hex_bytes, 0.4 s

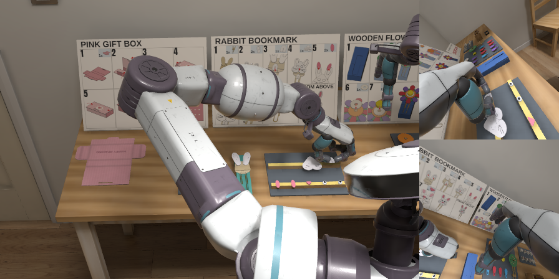R 462 757 1014, 0 100 0, 17 0 99, 119, tips 21 -14 152, 30 130 154, 6 130 155. L 358 1009 987, 0 100 0, -100 0 -8, 1, tips 25 -42 133, 27 -72 136, 9 -55 84. Base. Camera 1049, -1 68 73, 100 1 0

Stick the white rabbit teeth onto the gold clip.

800800800800800800000800800800800800800800800800845C717597F78097C6FFF800800800800800800800800800800800800
